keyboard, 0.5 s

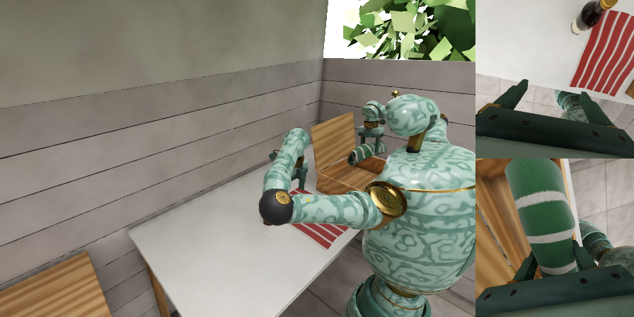R 678 572 1205, 7 99 -12, 60 -14 -79, 62. L 179 533 776, 1 100 1, 76 -1 65, 100. Base. Camera 827, -2 44 90, 100 5 0

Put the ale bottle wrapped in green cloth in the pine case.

R> d17 f98 w10 k3 e1 l2 x10
